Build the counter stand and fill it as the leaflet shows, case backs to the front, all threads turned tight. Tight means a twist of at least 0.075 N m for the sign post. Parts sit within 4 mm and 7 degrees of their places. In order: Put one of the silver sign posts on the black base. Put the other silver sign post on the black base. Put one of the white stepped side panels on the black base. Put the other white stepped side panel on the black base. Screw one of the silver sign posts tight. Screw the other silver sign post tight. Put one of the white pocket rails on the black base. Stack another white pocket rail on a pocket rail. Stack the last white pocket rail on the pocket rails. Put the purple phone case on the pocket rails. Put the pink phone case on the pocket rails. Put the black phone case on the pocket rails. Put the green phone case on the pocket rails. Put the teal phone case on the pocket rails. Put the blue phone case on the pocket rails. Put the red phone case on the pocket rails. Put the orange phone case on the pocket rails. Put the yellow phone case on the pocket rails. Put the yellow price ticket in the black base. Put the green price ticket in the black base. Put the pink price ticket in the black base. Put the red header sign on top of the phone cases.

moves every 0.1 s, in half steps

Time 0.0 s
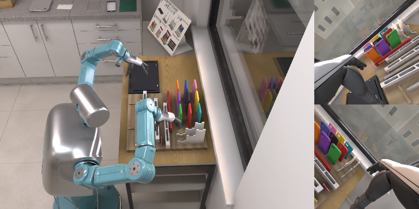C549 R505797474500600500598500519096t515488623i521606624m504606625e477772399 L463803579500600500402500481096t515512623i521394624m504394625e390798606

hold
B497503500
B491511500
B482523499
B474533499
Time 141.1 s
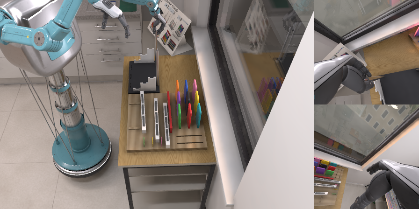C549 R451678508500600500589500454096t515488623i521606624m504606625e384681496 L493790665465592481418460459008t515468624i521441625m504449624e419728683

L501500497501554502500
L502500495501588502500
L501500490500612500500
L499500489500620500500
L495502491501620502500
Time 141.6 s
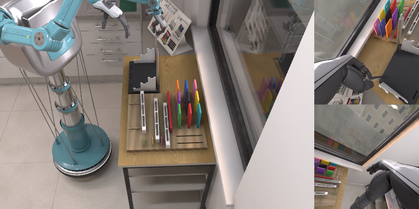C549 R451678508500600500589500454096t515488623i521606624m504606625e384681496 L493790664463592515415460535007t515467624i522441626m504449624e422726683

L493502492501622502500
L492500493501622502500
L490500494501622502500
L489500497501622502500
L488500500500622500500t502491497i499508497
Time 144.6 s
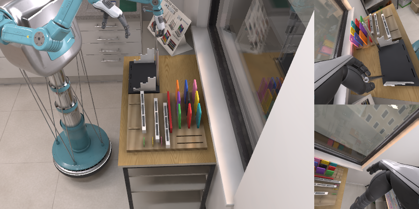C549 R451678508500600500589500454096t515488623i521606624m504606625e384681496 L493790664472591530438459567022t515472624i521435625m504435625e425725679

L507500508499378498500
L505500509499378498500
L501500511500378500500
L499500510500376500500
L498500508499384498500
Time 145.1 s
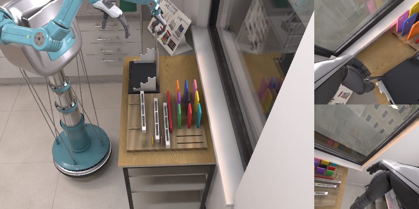C549 R451678508500600500589500454096t515488623i521606624m504606625e384681496 L493790665461591489412460475022t515472624i521435625m504435625e420727683

L498500505499426498500
L499500503500470500500
hold
hold
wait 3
L501500497
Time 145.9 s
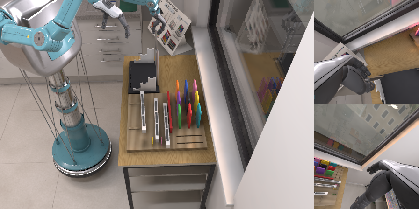C549 R451678508500600500589500454096t515488623i521606624m504606625e384681496 L493790665465592481420460456022t515472624i521435625m504435625e420728683

hold
hold
hold
Lt500495500i500504500m500505500
hold
Li500504500m500505500
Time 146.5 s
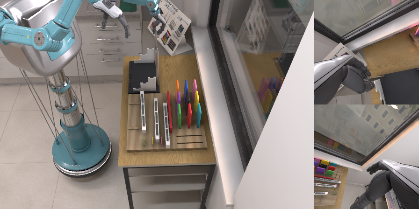C549 R451678508500600500589500454096t515488623i521606624m504606625e384681496 L493790665465592481420460456017t515470624i521437625m504437625e420728683

Lt500501500i500504500m500505500
Li500504500m500505500
Li500505500m500505500
Li500499500m500505500
Lm500505500
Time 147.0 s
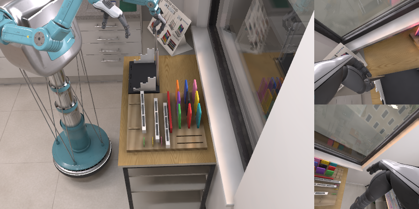C549 R452678508500600500589500454096t515488623i521606624m504606625e384681496 L493790665465592481420460456012t515470625i521441626m504446625e420728683

Lt500494499i500504499m500501499
Lt501490497i500508498m500501498
hold
Lt500493498i500506498m500500499
L500500500500502500500
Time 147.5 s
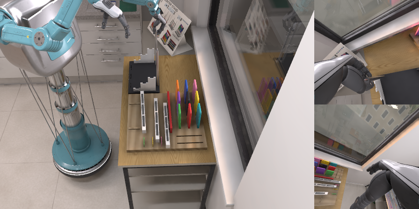C549 R451678508500600500589500454096t515488623i521606624m504606625e384681496 L493790665465592481420460456008t515468624i521442626m504448624e420728683

L500500500500504500500t501492498i499507498
L500500500500506500500
L500500500498510501500
L502500499498518501500
L502500499500528500500
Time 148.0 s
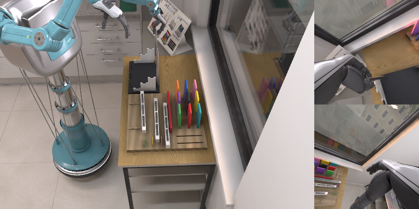C549 R451678508500600500589500454096t515488623i521606624m504606625e384681496 L493790665463592483416460463008t515468624i521442626m504447624e420728683

L502500495500554500500
L501500493501586502500
L500500491501608502500
L499500489500618500500
L494500490500620500500
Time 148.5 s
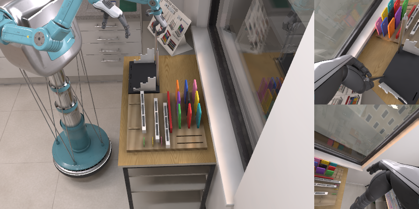C549 R452678508500600500589500454096t515488623i521606624m504606625e384681496 L493790664461592510411460522008t515468624i521442626m504447624e422726682

L492500490501620502500
L492500493501618502500
L490500494501618502500
L489500497500618500500
L487500498500620500500
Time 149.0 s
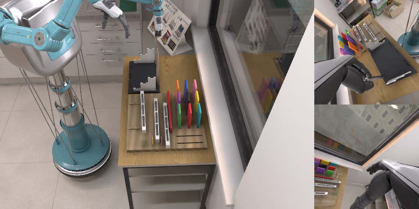C549 R452678508500600500589500454096t515488623i521606624m504606625e384681496 L492790664494592540485460590008t514468624i521442626m504447624e427724677

L488500502502620499500
L489500504503618501500t503491498i500508497m500501500
L490500506503618501500t503489497i500509497m500502500
L490500508502618499500t503488497
L492498511502618499500i499509497
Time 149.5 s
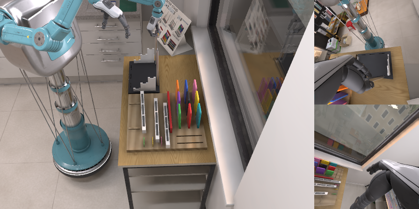C549 R452678508500600500589500454096t515488623i521606624m504606625e384681496 L492790664532591525572459556008t515468624i521443625m504448624e429723676

L493498513502618499500
L496500509503594501500
L497500506502548499500
hold
hold
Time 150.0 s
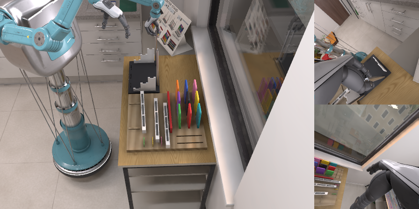C549 R452678508500600500589500454096t515488623i521606624m504606625e384681496 L491790664541591501591459502008t515468624i521443625m504449624e429722677

L499498503500498500500t502490498i500506498
L499498503500494500500t501497499i500502499
L498500501502488499500t500501500i500499500m500499500
L500500500502476499500t500501500i500499500m500498500
L501498497501442497500t500501500i500498500m500497500
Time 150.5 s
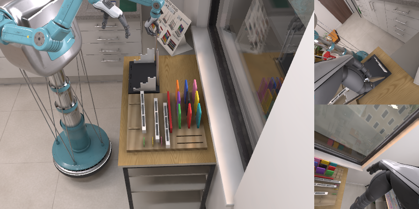C549 R451678508500600500589500454096t515488623i521606624m504606625e384681496 L491790664540592505591460509011t514471625i521442625m504448624e429722676

L503498494499408498500t501501500i500497500m500497500
L505500493499390498500t501504499i500494500m500493500
L508500493500388500500m500489501e499502498
L509500495500388500500t500502500i500496500e497500504
L509500495500388500500t500498500m500495501
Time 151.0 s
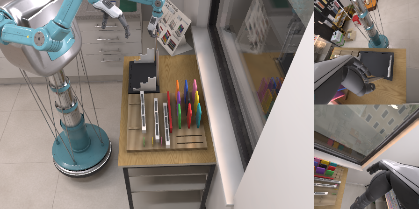C549 R451678508500600500589500454096t515488623i521606624m504606625e384681496 L492790664521591535548459578024t515475624i521436625m504436625e429723676

L508500498500386500500t500497500
L508500498499386498500t500497500
L510500501499388498500
L508500502500388500500
L509500504500388500500
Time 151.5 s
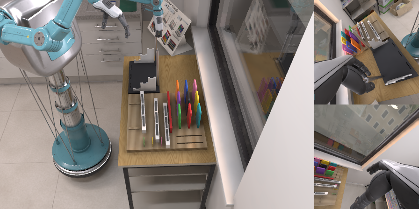C549 R451678508500600500589500454096t515488623i521606624m504606625e384681496 L492790664482591536459459581022t515472624i521435625m504435625e425725679

L507500505499388498500
L507500508499388498500
L503500510500386500500
L502500508498386501500
L502500508499394498500
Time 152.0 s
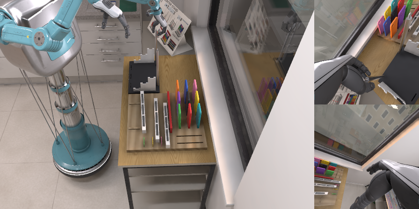C549 R451678508500600500589500454096t515488623i521606624m504606625e384681496 L493790665460591504409459508021t515472624i521435625m504435625e421726683

L500500504499432498500
hold
hold
L500500500500500500500
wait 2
Lt500496500i500505500m500505500
hold
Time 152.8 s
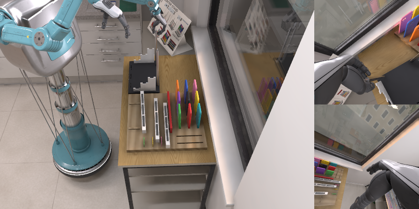C549 R451678508500600500589500454096t515488623i521606624m504606625e384681496 L493790665461592491410460481020t515471624i521436625m504436625e420727684

Lt500496500i500505500m500505500
Lt500496500i500505500m500505500
Lt500501500i500505500m500505500
Li500501500m500505500
Li500500499m500505500
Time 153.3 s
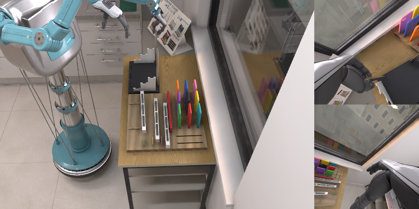C549 R451678508500600500589500454096t515488623i521606624m504606625e384681496 L493790665461592491410460481012t515470625i521441626m504444625e420727684

Lm500505500
Lt500494499i500506499m500500499
Lt501489497i500509498m500501498
Lt501491498i500508498m500500499
hold
Lt501492498
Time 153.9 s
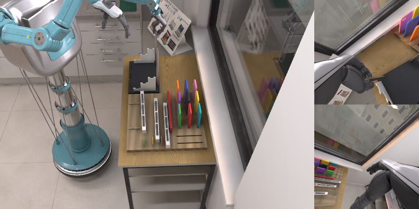C549 R451678508500600500589500454096t515488623i521606624m504606625e384681496 L493790665461592491410460481008t515468624i522442626m504447624e420727684

L499500498501502502500i499508498
L499500498501506502500
L499502498500512500500i499508497
L499502498498520501500t501491498
L499500498498530501500i499508497
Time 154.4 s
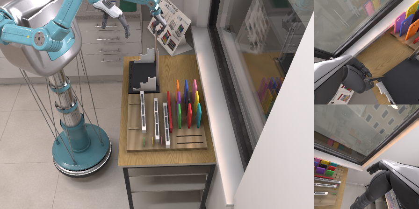C549 R451678508500600500589500454096t515488623i521606624m504606625e384681496 L493790665460592495409460491008t515468624i521442626m504447625e420726684

L500500496501550502500t502489497i499509497m501501499
L498500492501580502500i499510497
L497502490501600502500
L495502491500608500500i499511496
L492500490500608500500t502488496m500502499
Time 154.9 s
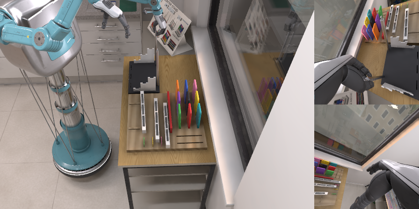C549 R452678508500600500589500454096t515488623i521606624m504606625e384681496 L493790664469592525429460558008t515467624i521442626m505447624e423725681

L492500493501608502500
L490500494501608502500i499511496
L489500497501610502500
L488500500503610501500
L487500501503608501500
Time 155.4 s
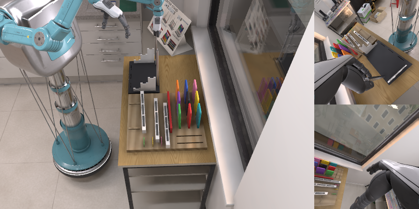C549 R452678508500600500589500454096t515488623i521606624m504606625e384681496 L492790663504592540508460591008t515468624i520442626m504447624e427724677

L488500502502608499500
L490500506501608502500
L490500508503610501500
L491500509503608501500
L492500511502608499500
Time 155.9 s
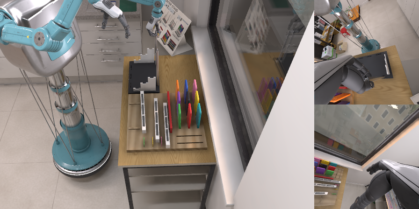C549 R452678508500600500589500454096t515488623i521606624m504606625e384681496 L492790664533592523575460552008t515468624i520443626m504448624e429723675

L495498512502608499500t503487496i500510496m499500500
L496500509502586499500
L498500505502544499500
Lm501501499
hold
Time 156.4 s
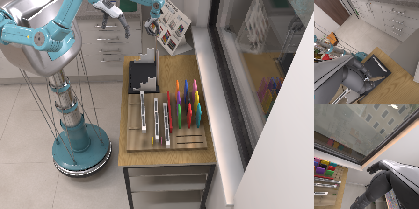C549 R452678508500600500589500454096t515488623i521606624m504606625e384681496 L491790664540592501592460502008t517469624i521443625m504448623e429722677

hold
Lt500493498i500505498
Lt500501500i500501500m499500501
Li500499500m499498501
Lt500501500i500498500m499497500
Lt500501500i500497500m500497500
L501498502t501502500i500497500m500497500
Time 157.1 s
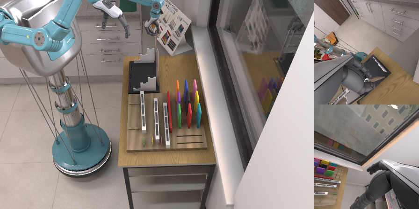C549 R451678508500600500589500454096t515488623i521606624m504606625e384681496 L491790664540591501591460502013t516471624i521441625m504446623e429722677

Lt500506500i500492500m500488501
Lm500488501
L500500500t499502500
Lt499498500m500496501
hold
hold
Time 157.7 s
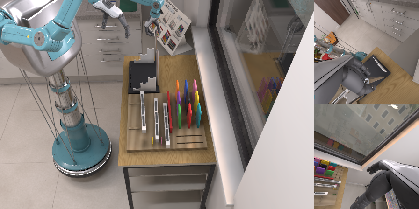C549 R451678508500600500589500454096t515488623i521606624m504606625e384681496 L491790665541591502591459502026t515475624i521433625m504433625e429721677

L500470500
L497444499500496496500
L495452498497486486500e481470545
L491478496495478478500
L491492496494474473500
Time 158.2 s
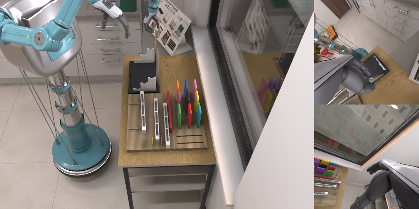C549 R451678508500600500589500454096t515488623i521606624m504606625e384681496 L491781664549587504587451511026t515474625i521433625m504433625e425716685

L490498494494472473500
L490500494493472472500
L492500493493472472500
L492500493493472472500
L492500493493472472500
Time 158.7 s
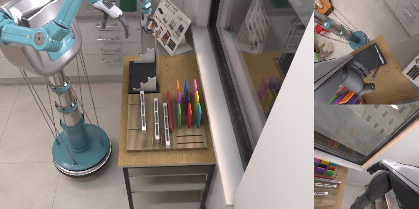C549 R451678508500600500589500454096t515488623i521606624m504606625e384681496 L489780663567573515566432533026t515474625i521433625m504433625e417710696

L492500493494474473500
L492500493494474473500
L492502493493472472500
L492502493493472472500
L492502493493472472500
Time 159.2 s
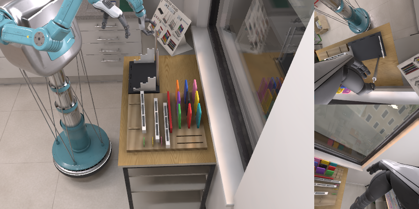C549 R451678508500600500589500454096t515488623i521606624m504606625e384681496 L487780662578555530536421550026t515474625i521433625m504433625e413703700

L492500493493472472500
L493500492494472473500
L493500492494472473500
L493502492493470472500
L496502493493470472500
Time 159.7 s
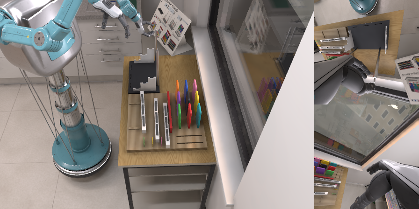C549 R451678508500600500589500454096t515488623i521606624m504606625e384681496 L485779660579537548502419559026t515474625i521433625m504433625e411708700

L496500493495472471500
L496500493495472471500
L493500492495472471500
L496500493495472471500
L496500493495472471500
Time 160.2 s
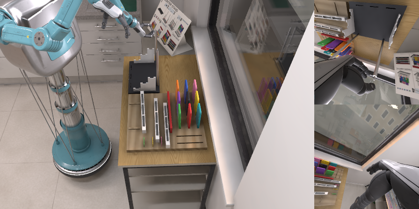C549 R451678508500600500589500454096t515488623i521606624m504606625e384681496 L484779659572520566467426558026t515474625i521433625m504433625e407723696

L496500493493472472500
L495500491494474473500
L498500492496474472500
L498502492496472472500
L501504493495472471500
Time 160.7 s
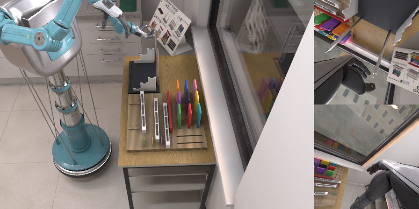C549 R451678508500600500589500454096t515488623i521606624m504606625e384681496 L483778658557507582436441549026t515474625i521433625m504433625e404738686

L503506494495472471500
L508510493495472471500
L514518492494472473500
L519524494494474473500
L522526495493474472500
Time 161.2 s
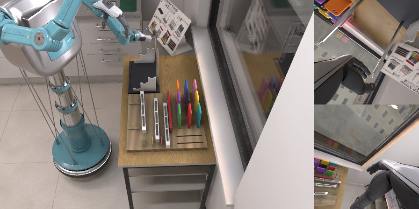C549 R451678508500600500589500454096t515488623i521606624m504606625e384681496 L485782657535499594413463532026t515474625i521433625m504433625e404750671

L525526495495472471500
L525526495494472473500
L524528494494474473500
L525528495494474473500
L523526496494474473500
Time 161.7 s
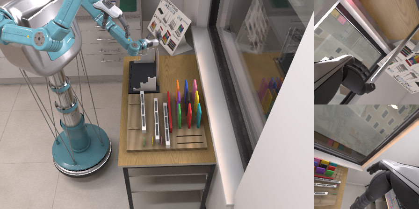C549 R451678508500600500589500454096t515488623i521606624m504606625e384681496 L490789656510498600401488509026t515474625i521433625m504433625e410754650

L520520498495478478500
L512514498496486484500
L504508500498492492500
L501504502
hold
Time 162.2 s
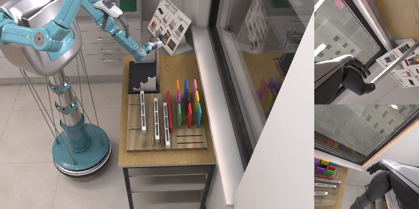C549 R451678508500600500589500454096t515488623i521606624m504606625e384681496 L492792655497500600400501497026t515474625i521433625m504433625e416751637

hold
hold
hold
hold
L500500516
L501502531
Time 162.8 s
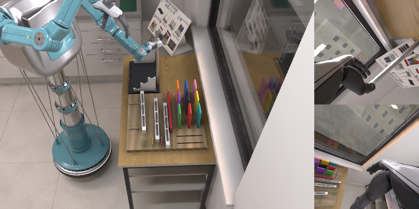C549 R451678508500600500589500454096t515488623i521606624m504606625e384681496 L492792657497500600400500497026t515474625i521433625m504433625e416752638

L500502537500498500500
L500500532
L500500521
hold
L500500500
hold
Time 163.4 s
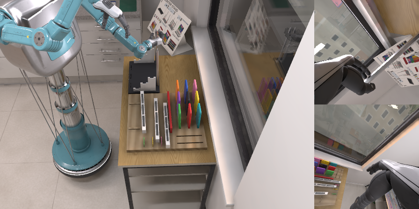C549 R451678508500600500589500454096t515488623i521606624m504606625e384681496 L492792663497500600400500497026t515474625i521433625m504433625e416752642

hold
Lt500494500i500505500m500505500
hold
Lt500494500i500505500m500505500
Lt500495500i500505500m500505500
Lt500495500i500505500m500505500
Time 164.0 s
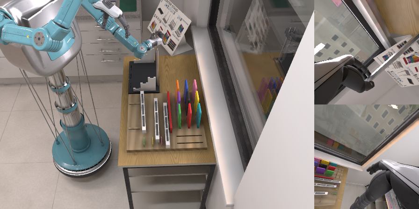C549 R451678508500600500589500454096t515488623i521606624m504606625e384681496 L492792663497500600400500497015t515468625i521438625m504438625e416752642

Lt500495500i500506500m500505500
Lt500496499i500503499m500501499
Lt501487496i500508497m501504498
Lt502479491i499513494m501506496
Lt502477490i499515494m501508496
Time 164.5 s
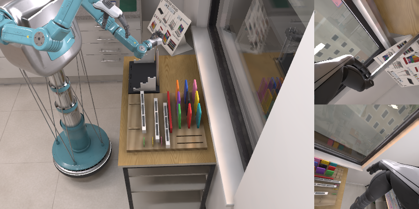C549 R451678508500600500589500454096t515488623i521606624m504606625e384681496 L492792663497500600400500497008t516465624i521442625m504441625e416752642

Lt502477491i499516494m500509497
Lt502477491
hold
hold
L498500501500512500500
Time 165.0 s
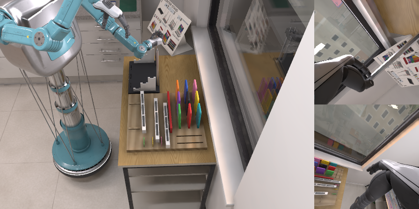C549 R451678508500600500589500454096t515488623i521606624m504606625e384681496 L492792663497500600400500497008t516465624i522442626m504442626e416752642

L496500500500524500500
L494500501500530500500
L494500501500532500500
L494500501500530500500
L494500501500530500500
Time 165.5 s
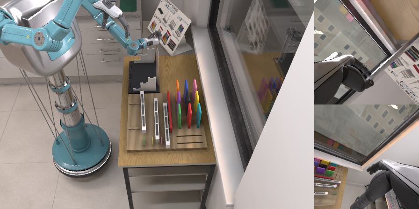C549 R451678508500600500589500454096t515488623i521606624m504606625e384681496 L492792663524500597403500524007t516464624i522442626m504441626e407754658

L494500501502530499500
L494500501502530499500
L497500502500530500500i498516493m501510495
L497500502501530502500
L495500503500532500500
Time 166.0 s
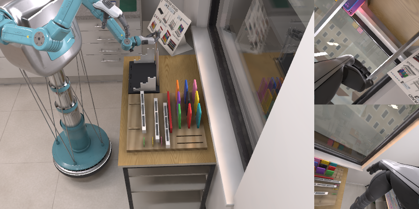C549 R451678508500600500589500454096t515488623i521606624m504606625e384681496 L492792663549500587413500549007t515463624i521441626m504441626e402750672

L495500503500532500500
L497500502500530500500t503479492i499517493
L497500502500528500500
L497500502500518500500
L497500499500508500500
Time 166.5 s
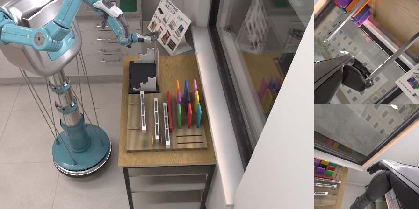C549 R451678508500600500589500454096t515488623i521606624m504606625e384681496 L491792663566500575425500566007t516463624i522441626m504441626e400744682

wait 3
Lt501490497i499509497m500506497
Lt500501500i500501500m500501500
Li500499500m500499500
L500500500t500501500i500499500m500498500
Lt500501500i500498500
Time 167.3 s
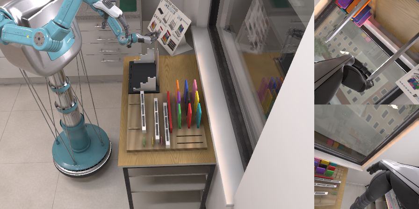C549 R451678508500600500589500454096t515488623i521606624m504606625e384681496 L491792663567500574426500567012t515465624i522439626m504439627e400744682

Lt500502500i500497500m500497500
Lt500509500i500492499m500493499
Lt500509500i500494499m500494499
Lt500506500
Li499499500m500499500
hold
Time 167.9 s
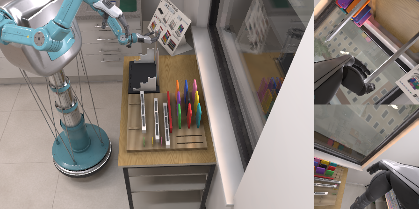C549 R451678508500600500589500454096t515488623i521606624m504606625e384681496 L491792663567500574426500567027t515474624i522432625m504432626e400744682

hold
L481500478t500503501i500498500m500498500
L466500459497502502500e492506498
L469496456486504508500t500502500e493496508
L484490468473506513500e499484519
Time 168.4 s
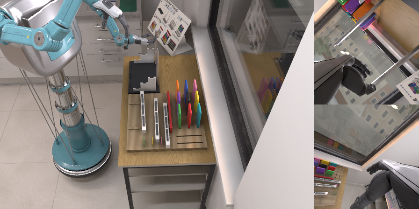C549 R451678508500600500589500454096t515488623i521606624m504606625e384681496 L486792656568507573427502568031t515477625i521430626m504430626e399744683

L496490477467508514500e501476527
L502490483467508514500
L505490484465508515500
L505490484466508517500
L504490482466508517500
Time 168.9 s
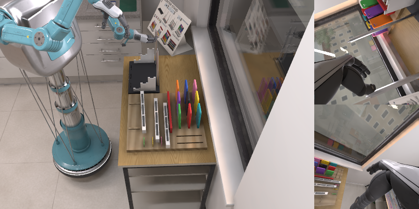C549 R451678508500600500589500454096t515488623i521606624m504606625e384681496 L487790651570538561431514571032t515477624i521430626m504430626e400737689

L504490482466506517500
L504488482465504515500
L505488481466504517500
L505490481466502517500
L505490481467500518500
